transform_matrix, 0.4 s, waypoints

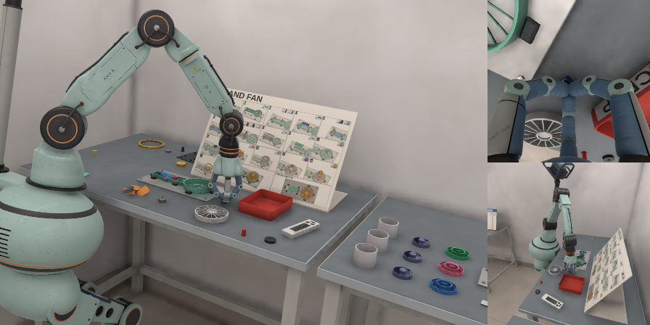R 279 -360 12, 0 0 -100, 8 -100 0, 0, tips 0 -8 132, 7 4 133, -8 4 132. Base. Camera -1092 -1137 646, 84 44 -30, 49 -87 9
matrix: 0.997 0.079 0.004 0.279 0.079 -0.997 0.000 -0.360 0.004 0.000 -1.000 0.012; gripper: 0.000; thumb: 0.000 -0.008 0.132; index: 0.007 0.004 0.133; middle: -0.008 0.004 0.132
base: 0.000 0.000 0.000

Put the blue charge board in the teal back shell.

matrix: 0.995 0.095 0.004 0.279 0.095 -0.995 0.000 -0.360 0.004 0.001 -1.000 0.026; thumb: 0.000 -0.006 0.133; index: 0.005 0.003 0.132; middle: -0.005 0.003 0.131
